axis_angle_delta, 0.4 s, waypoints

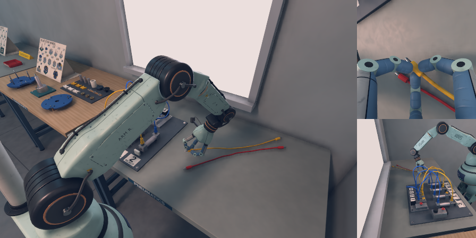R 474 -58 40, -36 39 -85, 58 -63 -53, 12, tips 0 -15 130, 12 5 132, -12 5 132. Base. Camera -60 -370 693, 65 46 -60, 57 -82 -1

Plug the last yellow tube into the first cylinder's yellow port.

position: -0.7 0.5 0.5; rotation: 0.58 0.76 0.30 0.1; gripper: 0.0; thumb: 0.0 0.1 0.0; index: -1.1 -0.3 -0.7; middle: 1.2 -0.3 -0.8
base: 0.0 0.0 0.0
